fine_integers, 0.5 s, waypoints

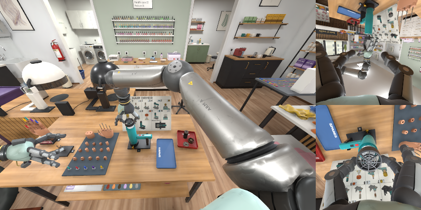R 644 -58 245, -1 0 -100, 45 89 -1, 51, tips 0 -34 144, 23 78 145, 0 35 146, -23 79 145. L 585 264 294, 16 -93 -34, 99 17 1, 61, tips 0 40 145, 23 -101 131, 0 -39 147, -23 -101 131. Base. Head -24 36. Camera 136 -32 729, 74 -32 -59, -40 -92 0
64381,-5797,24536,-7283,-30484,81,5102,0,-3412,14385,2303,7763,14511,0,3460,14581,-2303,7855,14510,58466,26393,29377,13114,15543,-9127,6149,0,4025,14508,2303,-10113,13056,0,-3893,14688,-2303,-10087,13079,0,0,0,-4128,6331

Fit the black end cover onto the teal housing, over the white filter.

64301,-5980,23536,-7287,-30488,85,3646,0,1164,12112,2303,7838,14467,0,-3033,10141,-2303,7906,14462,58486,26349,29345,13113,15538,-9128,6158,0,4003,14508,2303,-10329,12843,0,-3865,14690,-2303,-10313,12857,-10,-10,-1,-4101,6331
